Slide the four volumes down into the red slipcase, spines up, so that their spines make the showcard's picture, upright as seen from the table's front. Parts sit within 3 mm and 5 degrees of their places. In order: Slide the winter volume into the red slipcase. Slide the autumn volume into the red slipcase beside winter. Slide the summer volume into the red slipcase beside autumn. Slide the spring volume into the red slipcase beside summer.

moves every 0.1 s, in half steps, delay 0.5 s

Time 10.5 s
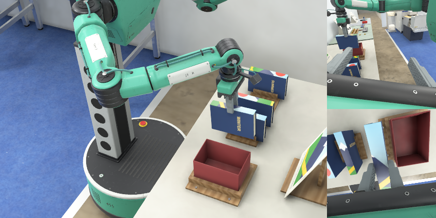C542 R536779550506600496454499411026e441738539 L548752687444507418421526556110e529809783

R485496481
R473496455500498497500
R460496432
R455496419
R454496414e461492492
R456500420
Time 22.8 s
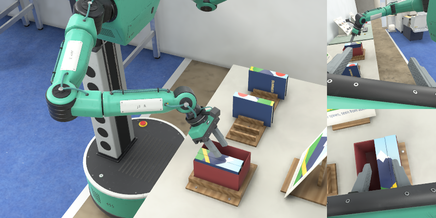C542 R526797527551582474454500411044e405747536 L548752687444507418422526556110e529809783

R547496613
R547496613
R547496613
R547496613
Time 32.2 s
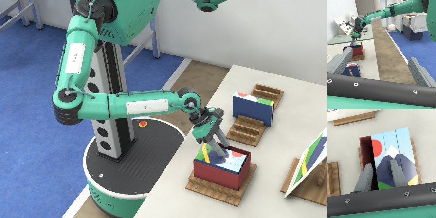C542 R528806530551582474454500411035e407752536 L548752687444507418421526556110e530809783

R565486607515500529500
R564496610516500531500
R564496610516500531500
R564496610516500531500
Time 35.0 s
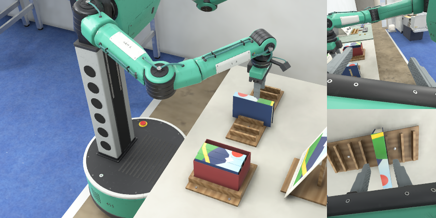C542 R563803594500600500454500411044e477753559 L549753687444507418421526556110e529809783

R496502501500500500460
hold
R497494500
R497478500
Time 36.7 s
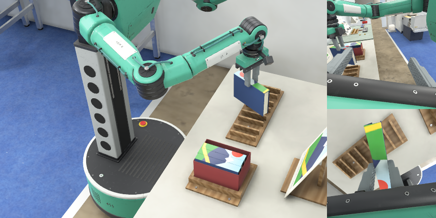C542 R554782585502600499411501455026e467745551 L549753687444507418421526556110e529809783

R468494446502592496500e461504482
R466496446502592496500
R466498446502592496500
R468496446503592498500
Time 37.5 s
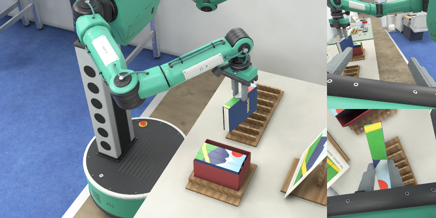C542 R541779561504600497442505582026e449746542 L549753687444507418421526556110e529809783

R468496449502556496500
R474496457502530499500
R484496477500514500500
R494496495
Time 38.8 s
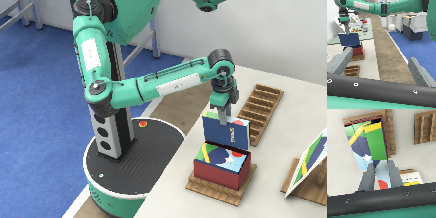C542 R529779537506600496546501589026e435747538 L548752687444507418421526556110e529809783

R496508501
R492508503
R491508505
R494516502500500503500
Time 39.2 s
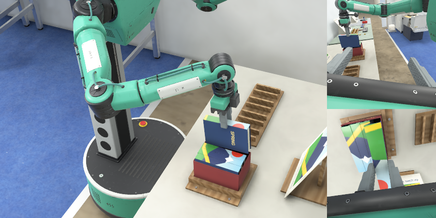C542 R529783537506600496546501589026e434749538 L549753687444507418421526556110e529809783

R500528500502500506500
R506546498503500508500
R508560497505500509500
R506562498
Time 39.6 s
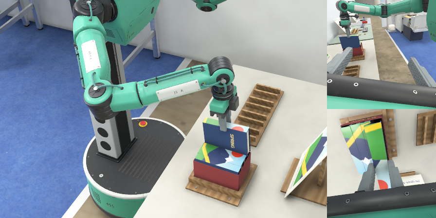C542 R528786537507600496546500589026e433750538 L549753687444507418421526556110e529809783

R500556500500500503500
R497540502e505512504
R498528501e507504502
R498512501
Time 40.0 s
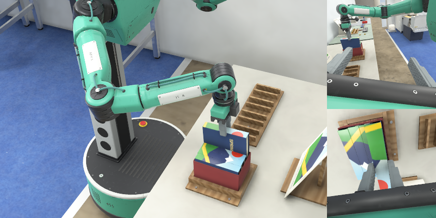C542 R529795537502600499546500589026e436754539 L549753687444507418421526556110e529809783

R498502501
hold
hold
R498496501500500500510
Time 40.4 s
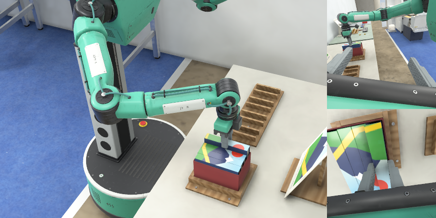C542 R530806536500600500546500589026e436757540 L548753687444507418422526556110e529809783

hold
R497498502
hold
R498496501
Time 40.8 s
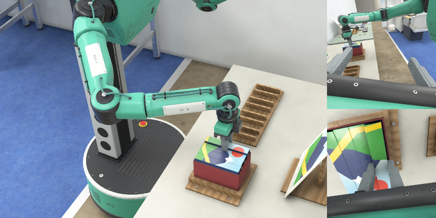C542 R530808536500600500546500589026e436757540 L549752687444507418421526556110e529809783

R498474501
R497450502500500500534
R493426508
R489410519
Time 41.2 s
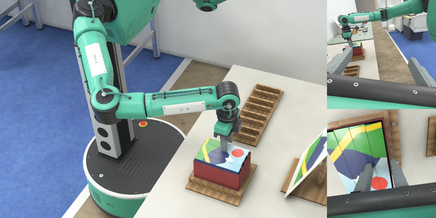C542 R530808536500600500546500589036e436757540 L548752687444507418421526556110e529809783

R480406536
R473418546
R473436546
R478458540
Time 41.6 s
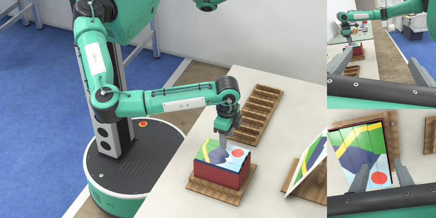C542 R529798537500600500546500589070e437754539 L549753687444507418421526556110e529809783

R487478523
hold
R498498501
hold
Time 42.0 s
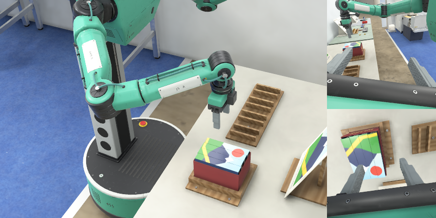C542 R524781545500600499546501589070e434749538 L548752687444507418422526556110e529809783

hold
hold
hold
hold
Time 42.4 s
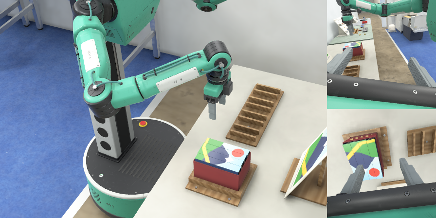C542 R523778548500600500546500589070e434748538 L549753687444507418421526556110e529809783

hold
hold
hold
hold
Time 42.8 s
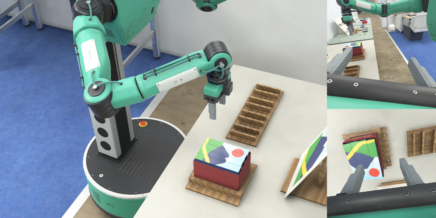C542 R523778548500600500546500589070e434748538 L548752687444507418421526556110e529809783

hold
hold
hold
hold
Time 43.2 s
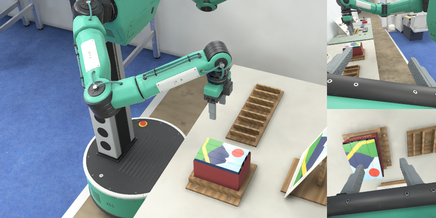C542 R523778548500600500546500589070e434748538 L548752687444507418421526556110e529809783

done
